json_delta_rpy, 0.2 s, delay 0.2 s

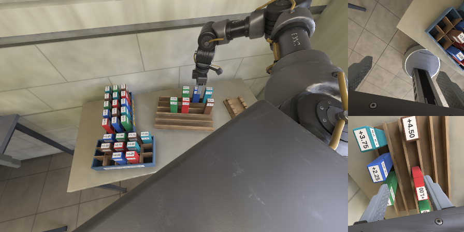R 482 -469 1057, 0 0 -100, -80 60 0, 58. L 431 330 1238, 0 0 -100, 0 -100 0, 110. Base. Head -35 57. Camera 108 -40 1619, 44 -31 -84, -57 -82 0

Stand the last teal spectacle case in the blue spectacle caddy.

{"right": {"position": {"x": 0.9, "y": -36.2, "z": -12.7}}, "left": {"position": {"x": 0.0, "y": -0.3, "z": 0.1}}}
